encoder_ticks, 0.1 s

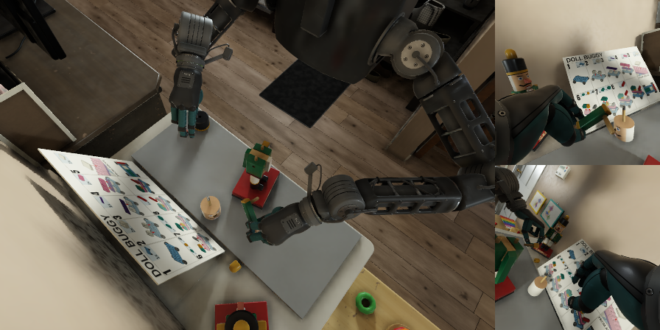R joints 36 25 -28 132 34 -88 16, 492 -70 234, 32 13 -94, 76 56 33, 27, tips 15 26 124, 23 67 126, 6 68 125, -10 41 66. L joints 36 67 -44 121 53 -38 54, 546 195 135, 19 -49 -85, -96 9 -26, 12, tips 14 -31 124, 25 -57 126, 5 -59 125, -10 -43 55. Torso joints 303. Base. Camera 716 308 817, -36 -31 -88, -67 74 2
2453,2338,1733,3551,2433,1048,2235,27,15,26,124,23,67,126,6,68,125,-10,41,66,2455,2814,1547,3421,2650,1619,2657,12,14,-31,124,25,-57,126,5,-59,125,-10,-43,55,303,0,0,2048

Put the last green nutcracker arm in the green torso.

2452,2338,1733,3552,2433,1048,2235,26,15,26,124,23,67,126,7,69,126,-10,41,66,2418,2797,1580,3480,2552,1542,2842,0,18,-56,115,21,-42,121,5,-50,120,-10,-43,56,303,0,0,2048
